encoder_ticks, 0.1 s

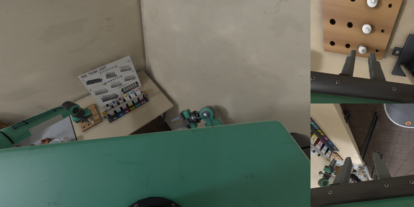R joints -21 24 -4 130 -120 87 -101, 316 -159 184, 4 67 -74, -82 -40 -41, 44. L joints 31 67 -67 94 64 -60 58, 449 466 63, -1 0 -100, 47 -88 0, 26. Torso joints 853. Base. Head -6 61. Camera 119 -6 826, 49 -5 -87, -11 -99 0
1813,2318,1997,3524,678,3033,897,44,2397,2805,1285,3123,2778,1364,2711,26,853,0,0,2048,1979,2737

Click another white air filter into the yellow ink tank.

1813,2318,1997,3524,678,3033,897,44,2395,2802,1284,3119,2776,1367,2710,26,853,0,0,2048,1980,2737
